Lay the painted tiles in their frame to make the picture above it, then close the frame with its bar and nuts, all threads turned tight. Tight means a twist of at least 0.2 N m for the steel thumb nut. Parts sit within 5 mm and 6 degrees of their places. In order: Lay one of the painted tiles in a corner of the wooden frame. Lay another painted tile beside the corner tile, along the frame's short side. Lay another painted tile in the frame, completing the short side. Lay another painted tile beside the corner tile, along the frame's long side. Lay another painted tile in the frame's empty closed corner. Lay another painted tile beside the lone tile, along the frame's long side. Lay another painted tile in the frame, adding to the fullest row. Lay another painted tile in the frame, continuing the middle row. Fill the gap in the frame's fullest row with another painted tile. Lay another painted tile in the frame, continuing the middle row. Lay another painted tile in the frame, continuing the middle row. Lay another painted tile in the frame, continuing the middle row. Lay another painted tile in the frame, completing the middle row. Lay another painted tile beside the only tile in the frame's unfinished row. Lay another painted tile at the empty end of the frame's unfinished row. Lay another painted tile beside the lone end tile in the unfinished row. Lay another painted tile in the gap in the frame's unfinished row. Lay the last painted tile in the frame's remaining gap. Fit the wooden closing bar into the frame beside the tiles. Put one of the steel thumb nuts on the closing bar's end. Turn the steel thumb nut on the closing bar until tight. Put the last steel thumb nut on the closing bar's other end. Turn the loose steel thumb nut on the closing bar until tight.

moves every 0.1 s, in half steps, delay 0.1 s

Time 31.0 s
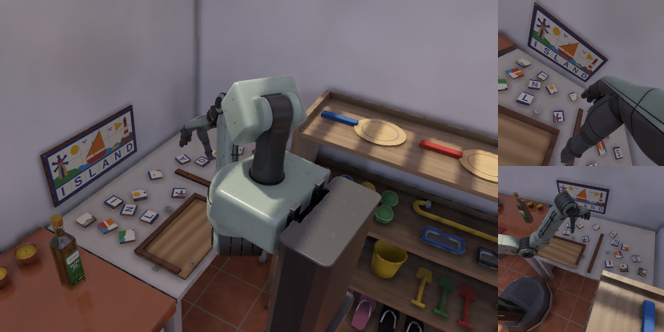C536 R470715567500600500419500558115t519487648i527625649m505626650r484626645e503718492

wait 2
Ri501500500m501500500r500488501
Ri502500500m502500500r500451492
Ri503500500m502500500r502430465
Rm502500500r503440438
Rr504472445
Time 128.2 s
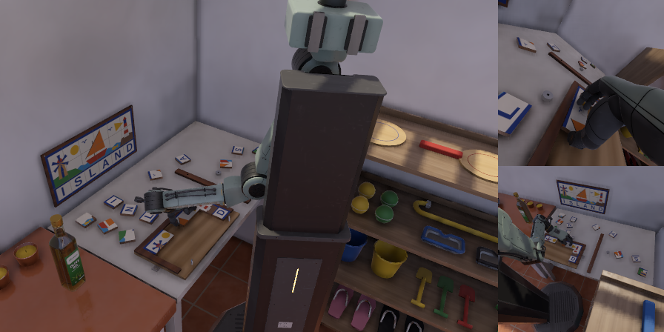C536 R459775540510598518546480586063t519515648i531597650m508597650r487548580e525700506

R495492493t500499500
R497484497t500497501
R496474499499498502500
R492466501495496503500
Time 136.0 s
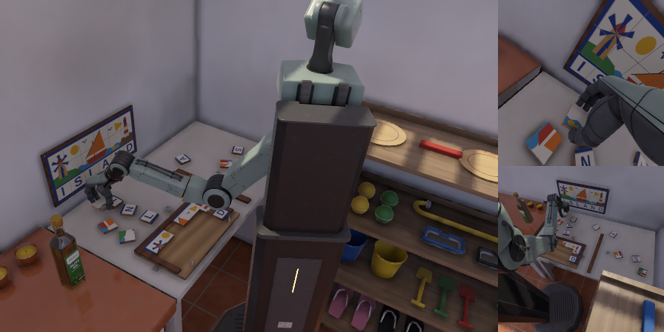C536 R385766542499600500415499552051t519520649i531590650m508590650r486550568e495724517

R603502554
R605502552498498499500
R606502553
R605502555500498497500
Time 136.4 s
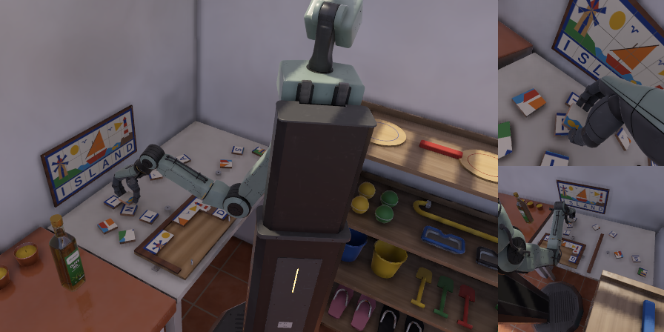C536 R408766554499600500414499551051t519520649i531590650m508590650r486552567e513735520

R603502554
R605502552500498497500
R605502552
R605502552501498498500
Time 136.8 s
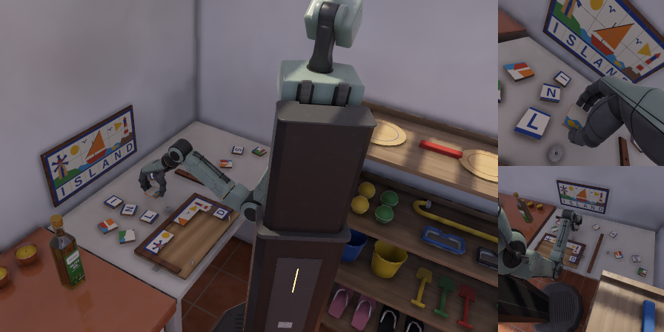C536 R431766565500600499413500550051t519520649i531590650m508590650r486552567e529741520

R605502552
R605502555
R603502554498498499500
R603504554
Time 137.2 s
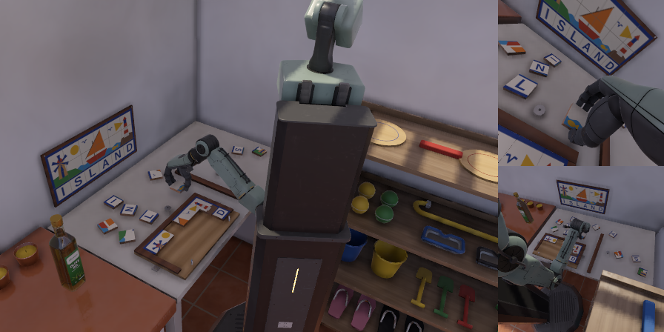C536 R454766577499600500413499549051t519520649i531590650m508590650r486552567e543744518

R600506551501498498500
R596506547
R579506539
R560506531500500497500
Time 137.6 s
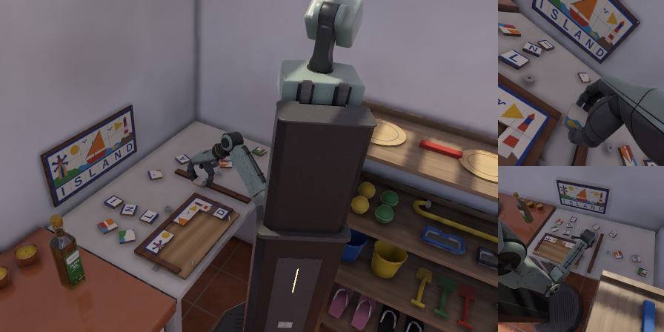C536 R475767587499600500412499547051t519520649i531590650m508590650r486552567e551744515

R536506519
R515506510
R505504504
R502500501
